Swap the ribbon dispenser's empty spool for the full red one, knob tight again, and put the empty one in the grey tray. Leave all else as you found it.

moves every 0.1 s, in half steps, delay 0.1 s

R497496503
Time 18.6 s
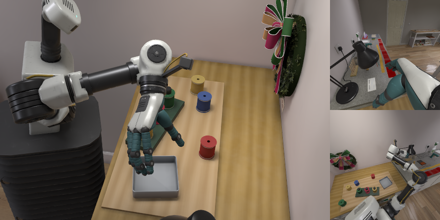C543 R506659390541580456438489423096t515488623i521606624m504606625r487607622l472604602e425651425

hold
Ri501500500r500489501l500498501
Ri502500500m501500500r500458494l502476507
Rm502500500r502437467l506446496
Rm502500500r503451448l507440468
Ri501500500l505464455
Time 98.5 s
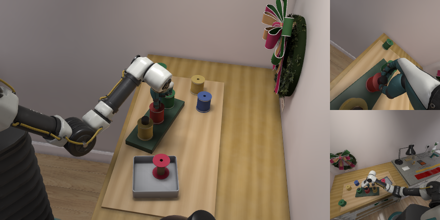C543 R502734519500600500523501597023t514527624i523565625m506565624r490541557l478541551e440711453

R496496502500614500500t504520493i499491497m500493497r500502499
R496496502500614500500t504527491i499487496m500489496
R496496502499614499500t505529489i498485495m499488495
R496496502499614499500m499487495
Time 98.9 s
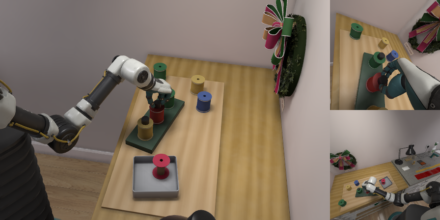C543 R502734519499600501584500554022t514528623i524565625m506565624r490543556l478542551e425717461

R497496503499616499500t505530489i497483495m499485495
R497496503499614499500t505528490i498484495m500486495
R496496502499614499500t504525491i498485496m500488496
R496496502497612500500t503521494i499489497m501491497
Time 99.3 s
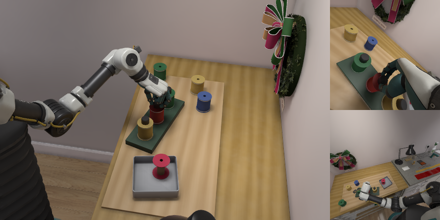C543 R502734519500600501598500479021t515528624i524565625m505564624r490543556l478542551e419712473

R497496503499610501500t502516496i499491498m501493498
R497496503500602500500t501510498i499494499m500496499
R496498502500586500500t501503499i499499499m499498499
R497498500499564501500t501499500i500501500m499500500
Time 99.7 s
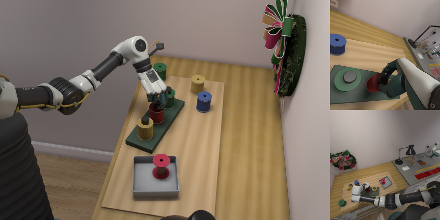C543 R502734519501600501560500420023t514528624i524566626m505565625r490543556l478542551e427697483

R497496500499534501500t501497500i500503500m500502500
R496496499500506500500t501493500i500506500m500506500r500500501l500500501
R496496499500474500500m501507500r500498504l500498504
R496496499500446500500t501497500i500503500m501504500r500499503l500499503
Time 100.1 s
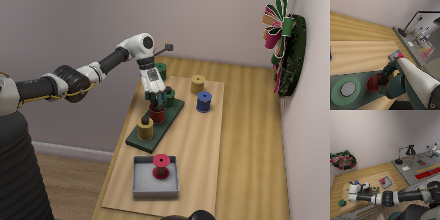C543 R502734519500600500544500410033t515523624i524571626m505570625r490543557l478542551e432688487

R496496499500420500500m501501500r500498506l501498505
R496496499499404499500l500500503
R497496497499394499500r499500504l500500503
R497496500499392499500r500500502l500500502
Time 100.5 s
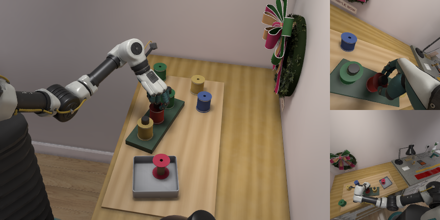C543 R502734519500600500585500447036t515521624i524572626m506573625r490540563l478540557e424702480

R499496499499388499500r500500502
R499496499499386499500r500500502
R499496499500386500500l501500501
R497496500500388500500r500500501
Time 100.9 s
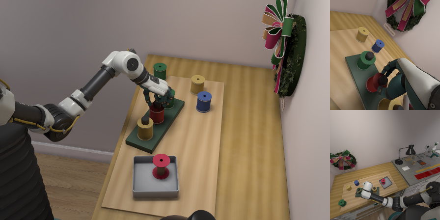C543 R502734519500600500599500511036t515521624i524572626m506572625r490540565l478540558e419714470

R497496500500388500500
R497498500500386500500l500499501
R497496500500386500500
R497494500500386500500
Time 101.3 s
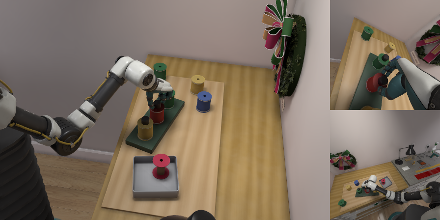C543 R502734519500600499564500577036t515521624i524572626m506572625r490540566l479539559e428717458

R497496500500388503500
R497496500500386503500
R497496500500390503500
R497494500499396501500
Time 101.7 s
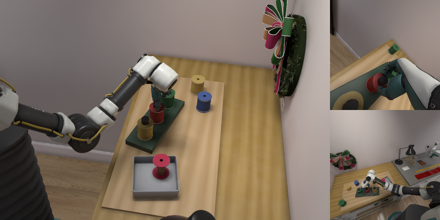C543 R502734519501600500482500598036t515521624i524572626m506572625r490540566l479539560e443708454

R497494500499410501500
R496494499500426500500t500503500i500496500m500497500
R496494499500452500500t500504500i500494500m500495500
R496494499500478500500t500504500i500494500m500495500
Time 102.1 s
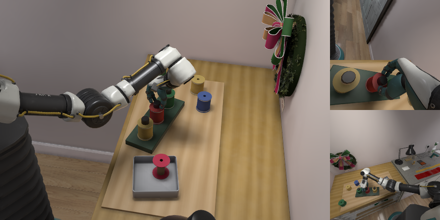C543 R502734519500600500435500576035t515522624i524571626m506572625r490540566l479539560e452691464

Rt499504500i500496500m500495500
Rt500506499i499496499m500498499r500500499l500500499
Rt501520495i498491497m500492497r500500497l501500498
Rt503527490i498487495m500489495l501500497
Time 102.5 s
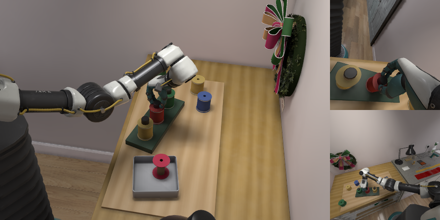C543 R502734519500600500428500569025t515526624i524565625m506566625r490540566l478539559e454687466

Rr500500497
R496496502500508500500t502527490i498485495m499488495r500500497l501500497
R494496500501530499500t502530489i498484495m499487495r500500497
R494496500501556499500t503531488i498483495m499486495r500500497l501501498
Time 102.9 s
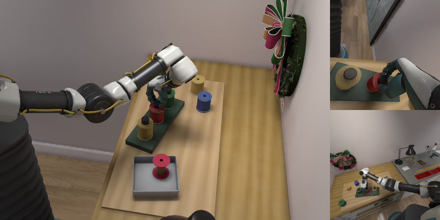C543 R502734519500600499430500571021t515528624i524564625m506564624r490540562l479539556e454688466

R497496500501580499500t503528490i498485496m500489496r500500497l500500498
R497496500500594500500t503523493i498489497m500492497l500500498
R497496500500604500500t503517495i498492497m500494498r500501497l500500498
R497496500500610500500t502512497i498494498m500496499l500501498
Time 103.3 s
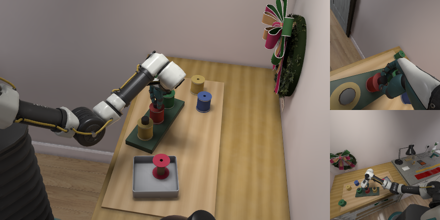C543 R502734519500600499478501598021t514527624i524563625m506564625r491540559l479539553e447703456

R496496502500612500500t502509498i499496499m500498499
R496496502501612499500t502507499i499497499m500499499r499501499l500501499
R497498500501612499500i499496499m500498499r499502499l500501500
R496498499500614500500t503511498i499494499m500496499l500501500
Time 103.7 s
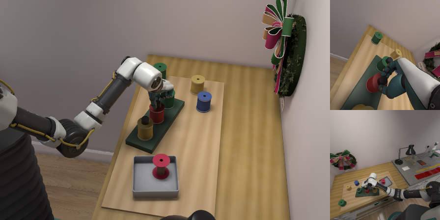C543 R502734519500600500552500586024t514526624i524564625m506565625r490541556l479540551e433715455

R496498499499614501500t503515496i499492498m500494498l500501500
R496498502497614500500
R496498502497614500500i499490498m500492498
R496498502497614500500t502512497i499491498m500493498
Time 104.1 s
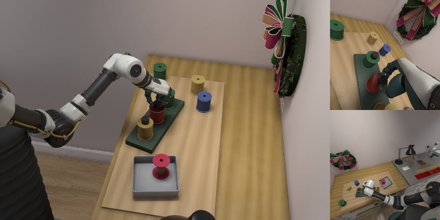C543 R502734519500600501597500525022t514528624i524565626m506565625r490543556l478542551e421716465

R496498502497614500500
R496498502497614500500t503509498i498494498m500496499
R496498502499610501500t503507499i499495498m500497499
R496498502499606501500t503505499i499496499m500498499
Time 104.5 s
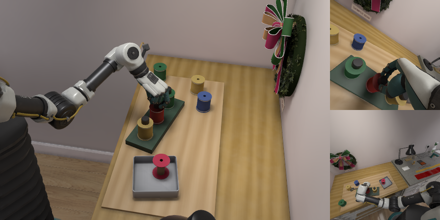C543 R502734519501600501587500451023t514527624i524564626m506565625r490543556l478542551e421707477

R494498500499592501500t501502500i500498500m500499500
R494498500499576501500t500499500i500501500m500501500
R494498500499548501500t500497500i500502500m500502500
R496498499499518501500t500495500i500504500m500504500
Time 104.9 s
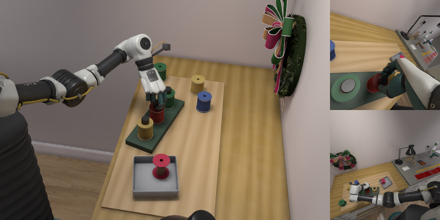C543 R502734519501600500545500411025t514526624i524566626m506567625r490543556l478542551e431691486

R494498497500484503500i500509500m500505500r500500503l500499501
R496496499500456503500t501498500i499507499m500505500r500499504l501498505
R496496499499430501500t501499500i499503499m500502500r500497505l500499504
R496496499499410499500i500499500r500498505l500499502
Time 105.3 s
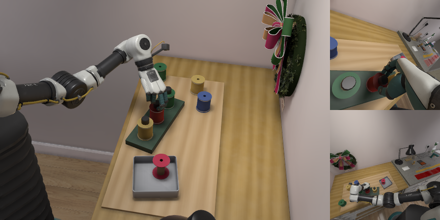C543 R502734519500600500558500418036t514522624i524574625m506573625r490542560l478540554e430692485

R496496499500398500500r500499505l500500502
R496496499500392500500i500499500r500501503
R499496499500390500500r500500502
R499498499500386497500l501500502
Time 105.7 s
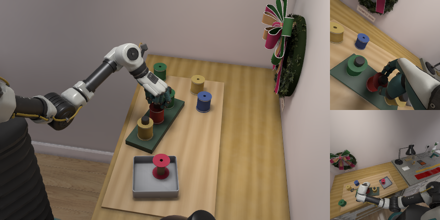C543 R501734519499600500597501475036t515522624i524572625m506572625r490541565l478540557e421708477

R499494499500388497500r500500501
R497496500499388499500
R497496500500388500500l500500501
R497498500500386500500
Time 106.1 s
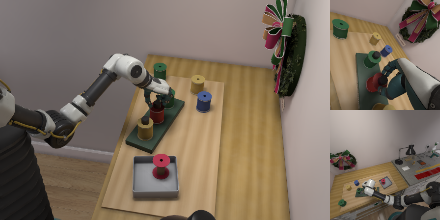C543 R502734519500600499587500549036t515522624i524572625m506572625r490540566l479540558e421716465

R497496500500386500500l500499501
R497494500500386500500
R497496500500388503500
R497496500500386503500
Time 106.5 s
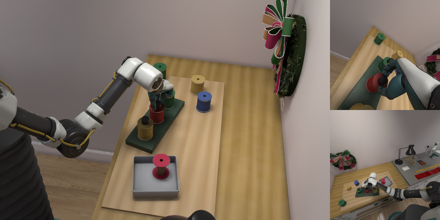C543 R502734519501600499537500593036t515522624i524572625m506572625r490540566l478539560e434715454

R497496500499388501500
R497494500499392501500
R497494500499402501500
R497494500501418501500
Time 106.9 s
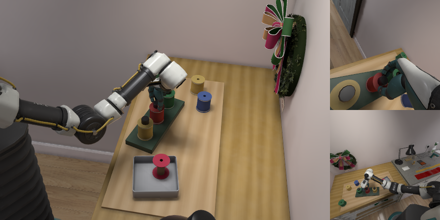C543 R502734519501600499464501593036t515522624i524572625m506572625r490540566l478539560e448702457

R496496499501442501500t500505500i500495500m500495500
R494496497500470500500
Rt500505500i500495500m500495500
R496496499t500503499i500499499m500499499
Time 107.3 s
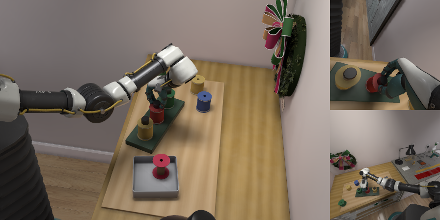C543 R502734519500600500428500569029t515524625i524568625m506569626r490540566l478539560e454688466

Rt502516495i499494498m500494497r500500498l501501498
Rt503529490i498488496m499488495r500500497
Rt504530489i498486496m499487495r500500497l501500497
R496494502500502500500t505535484i498483494m499485493r500500497l500500498
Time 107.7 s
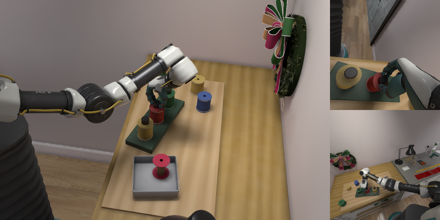C543 R502734519500600500428500569022t515528624i523566624m506565624r490540564l479540558e454688466

R496494502500522500500t505538482i498481494m500484493r500500497l500500498
R496494502500546500500t504536484i498483494m500486494r500500497l500500498
R494494500501572499500t503532487i498484495m500487495r500500497l501501498
R493494502501588499500t502527490i498488496m500490496l501501498
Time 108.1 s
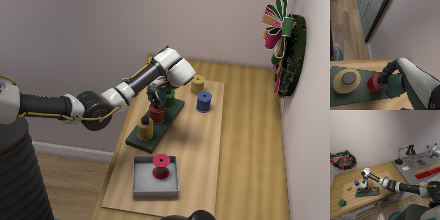C543 R502734519500600499443500582021t516529624i524565625m505564624r490540560l479540555e452693462

R493496502500600500500t501522492i498490497m501492497r500501497l500501498
R494496503500608500500t501518494i498492498m501494498l500500498
R494496503501612499500t501515495i499493498m500495498l500501498
R496496502501614499500t502514496i499494498m500495498r500501499
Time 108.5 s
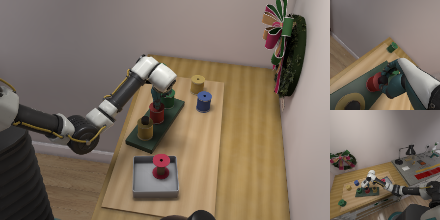C543 R502734519500600499498501600022t514528624i524565625m506565624r490541558l479541552e442709453

R496496502500614500500t502514496l500501499
R497496503500614500500t503517495i498492498m500493497r499501499
R496496502499614499500t503523492i498489497m500490496r499501499
R497496500499614499500t504528489i498487496m500488495
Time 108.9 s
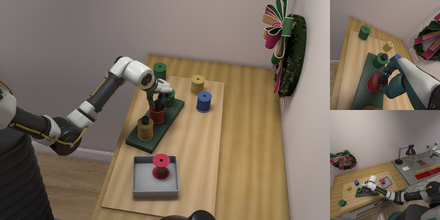C543 R502734519499600500575500566022t514528623i523565625m506565624r490542556l478542551e427717458

R497496500499614499500t505530488i498485495m500487495
R496496502499614499500t505531488i498483495m499485495r500501500
R497496503499614499500
R499496501499614499500t504528490i498484495m500486495
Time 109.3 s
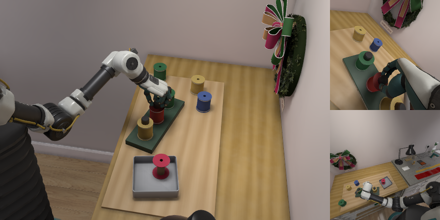C543 R502734519500600501600500494021t514529623i524565625m506565624r490543556l478542551e419714470

R497496500497612500500t503524492i498488496m500489496
R497496500499608501500t503519494i498491497m500492497
R497496500500598500500t501510498i499495499m500495499
R497496500500582500500t500501500i500499500m500499500
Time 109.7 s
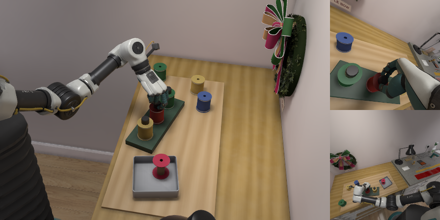C543 R502734519500600500569500428022t514528624i524565625m506565625r490543556l478542551e425701481

R496496499499558501500t500498500i500501500m500501500
R496496499499530501500t501497500i500503500m500503500
R496496499500498500500t501494500i500506500m500506500r500499502l500499501
R496496499500466500500t501495500i499506500m500506500r500498503l500498504
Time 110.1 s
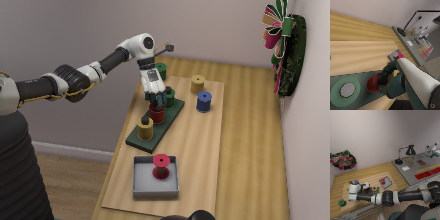C543 R502734519500600500541500409028t514525624i525568625m506568625r490543556l478542551e433687487

R496494499500440500500t501497500i499503500m500503500r500497504l500499503
R496494499500418500500r500499506l501499505
R497496500499402499500
R497498500499394499500r500500504l500500503
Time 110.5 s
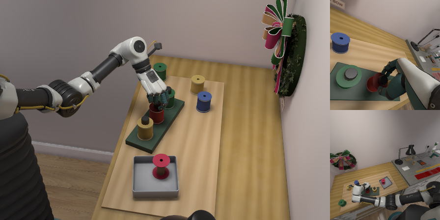C543 R502734519500600500576501435036t515521624i524572625m506572625r490540562l478540556e426699482

R497496500499390499500l500500502
R499496499500388500500r500500502
R499496499500388500500
R499496499500386500500r500500501l501500501
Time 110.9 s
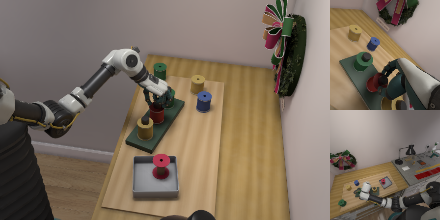C543 R502734519499600500600501505036t515521624i524572625m506572625r490540565l478540559e419712472

R497496500500386497500
R497496500501386499500
R497496500500386500500
R497496500499388501500
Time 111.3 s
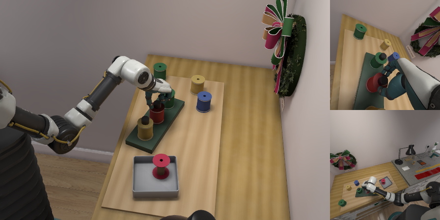C543 R502734519501600500568500574036t515521624i524572625m506572625r490540566l479540559e425717460

R497496500499388501500
R497496500500386503500
R499494499500388503500
R499496499500392503500
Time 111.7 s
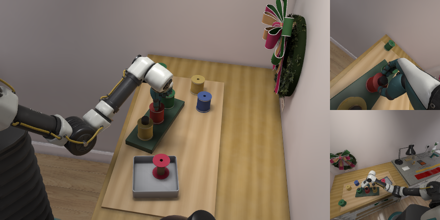C543 R502734519501600499497501600036t515521624i524572625m506572625r490540566l479540559e440711453

R496496499500398500500
R496494499500412500500
R494494500500428500500t500505500i500495500m500495500
R496494499500458500500
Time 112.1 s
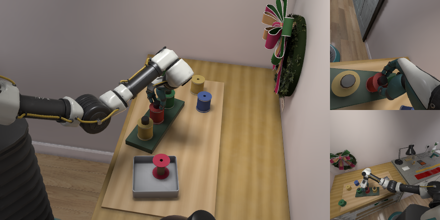C543 R502734519501600500442501581036t515521624i524572625m506572625r490540566l479540559e451695461

Ri500495500m500495500
R497496497500498500500t500501500i500499500m501500500
R497496500500500500500t501510498i499496499m500496499r500500499l500500499
R497496500t502527491i498488496m500488495r500500497l500500497
